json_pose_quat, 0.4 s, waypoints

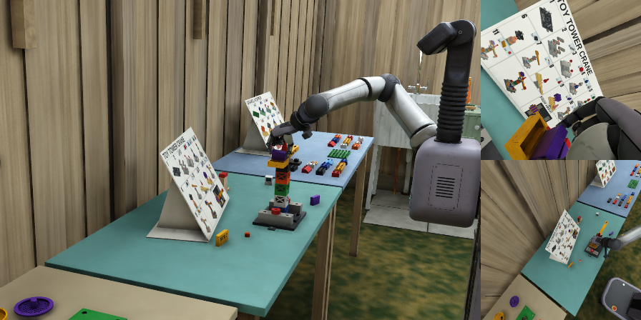R 534 -115 249, 10 -29 -95, 99 3 10, 25, tips 13 14 105, 13 65 105, 5 38 53, -8 36 47. Base. Camera 101 1522 651, 31 -92 -25, -94 -33 4
{"arm": {"position": [0.534, -0.115, 0.249], "rotation": [0.140, 0.693, 0.704, -0.070], "gripper": 0.025, "thumb": [0.013, 0.014, 0.105], "index": [0.013, 0.065, 0.105], "middle": [0.005, 0.038, 0.053], "ring": [-0.008, 0.036, 0.047]}, "base": [0.000, 0.000, 0.000]}

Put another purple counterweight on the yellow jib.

{"arm": {"position": [0.537, -0.124, 0.240], "rotation": [0.014, 0.706, 0.708, -0.009], "gripper": 0.010, "thumb": [0.014, 0.029, 0.102], "index": [0.014, 0.051, 0.103]}}
